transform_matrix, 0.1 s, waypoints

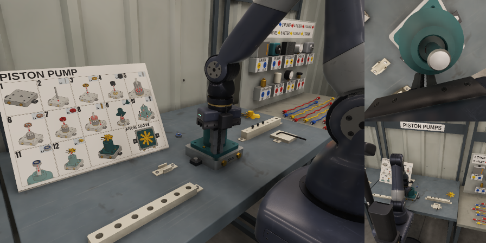R 359 52 55, 0 0 -100, -36 -93 0, 9. Base. Camera -19 519 352, 70 -62 -34, -66 -75 1
matrix: 0.934 -0.356 -0.005 0.359 -0.356 -0.934 0.003 0.052 -0.005 -0.001 -1.000 0.055; gripper: 0.009
base: 0.000 0.000 0.000

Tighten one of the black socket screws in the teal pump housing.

matrix: 0.531 -0.847 -0.003 0.361 -0.847 -0.531 0.005 0.054 -0.006 0.000 -1.000 0.055; gripper: 0.000
